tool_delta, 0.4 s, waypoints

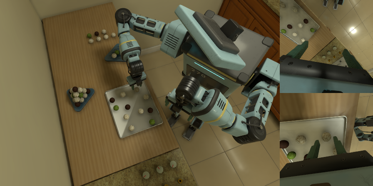R -27 1086 634, -1 100 0, 88 1 48, 44. L 171 825 351, 0 100 0, 79 0 -61, 110. Base. Camera 1151, 0 88 47, 100 1 0

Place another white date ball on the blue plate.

R501499516500500500500 L500500500500500500500 B500500500
